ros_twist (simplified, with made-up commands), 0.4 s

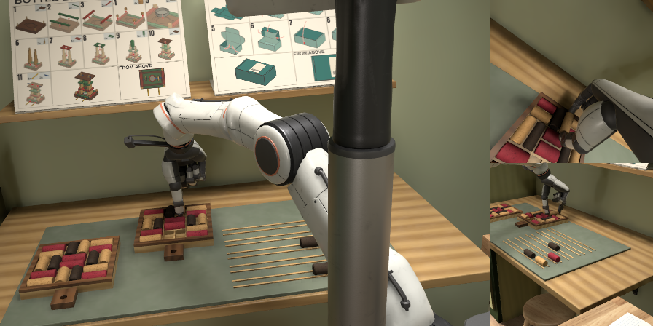R 807 218 57, -9 2 -100, 98 -16 -9, 31, tips 21 30 177, 22 101 178, 9 64 89, -14 61 79, -31 60 72. Base. Camera -401 340 629, 90 -23 -36, -27 -96 -6

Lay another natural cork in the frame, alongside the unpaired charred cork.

twist: {linear: {x: -0.006, y: 0.001, z: 0.043}, angular: {x: -0.02, y: -0.08, z: 0.00}}
gripper: {position: 0.043}
thumb: {thumb_x: -0.001, thumb_y: -0.021, thumb_z: 0.000}
index: {index_x: -0.003, index_y: 0.026, index_z: 0.001}
middle: {middle_x: 0.000, middle_y: -0.006, middle_z: 0.024}
ring: {ring_x: 0.001, ring_y: -0.011, ring_z: 0.013}
little: {little_x: -0.003, little_y: -0.003, little_z: 0.009}
cmd_vel: {linear: {x: 0.000, y: 0.000}, angular: {z: 0.000}}
